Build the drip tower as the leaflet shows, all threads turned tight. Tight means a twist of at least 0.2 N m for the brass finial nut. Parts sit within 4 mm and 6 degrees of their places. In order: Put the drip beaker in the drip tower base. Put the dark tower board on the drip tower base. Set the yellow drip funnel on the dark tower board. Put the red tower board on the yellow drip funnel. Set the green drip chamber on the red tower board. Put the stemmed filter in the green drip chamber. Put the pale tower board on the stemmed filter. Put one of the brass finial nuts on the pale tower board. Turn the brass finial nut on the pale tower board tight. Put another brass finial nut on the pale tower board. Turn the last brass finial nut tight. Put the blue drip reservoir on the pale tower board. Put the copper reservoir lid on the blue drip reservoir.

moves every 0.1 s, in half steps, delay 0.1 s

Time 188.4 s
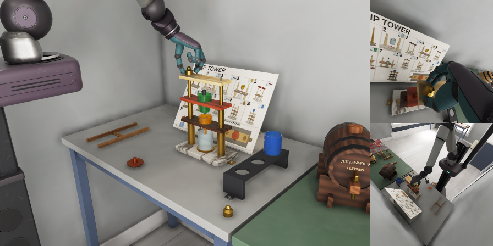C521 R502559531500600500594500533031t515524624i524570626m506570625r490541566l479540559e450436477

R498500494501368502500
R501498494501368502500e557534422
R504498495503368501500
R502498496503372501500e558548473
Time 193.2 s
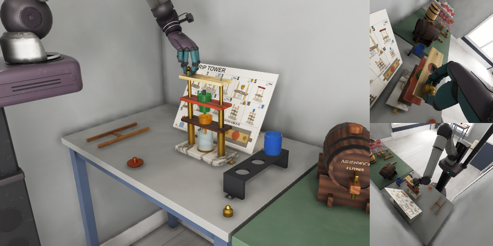C521 R502560530500600500556500417018t515529624i524562626m506562625r490543556l478542551e454446493

R500498500500632500500t503521493
R500498500500614500500
R500498500501588502500
R499496498501552502500
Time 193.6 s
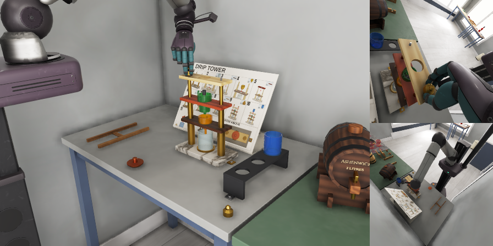C521 R502560530500600499486499401018t515529624i524563626m506563625r490543556l478542551e462457498

Rt502520494m500491496
hold
hold
R499498498502496499500t502515495i499491497m500493497
R499498498502494499500t501505499i500497499m500498499
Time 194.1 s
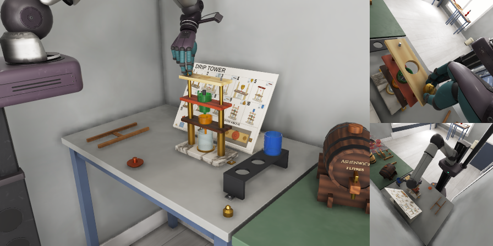C521 R502560530499600500470500405018t515529624i524563626m506563625r490543556l478542551e464460498

R499498498500490500500t500499500i500501500m500501500
R500498500500486500500t500497500i499503500m500503500
R500498500500470500500t500495500i499505500m500505500
R499498498500450500500t499495500i500507500m500506500r500498503l500498504
